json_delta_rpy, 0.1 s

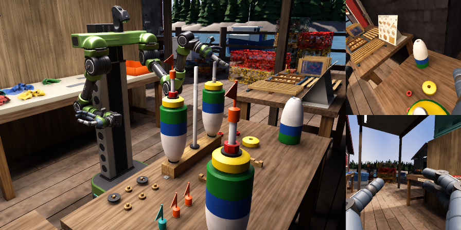R 173 -443 230, -39 -84 38, -87 47 13, 63, tips 0 -41 146, 12 39 146, -12 40 147. L 718 154 529, 55 76 -34, 67 -65 -37, 126, tips 0 88 137, 12 -87 139, -12 -87 139. Base. Camera 1427 -1177 726, -59 73 -34, 78 63 -1

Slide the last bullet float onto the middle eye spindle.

{"left": {"position": {"x": 6.0, "y": 23.5, "z": 1.6}, "rotation": {"roll": 5.7, "pitch": 2.7, "yaw": -2.0}}}
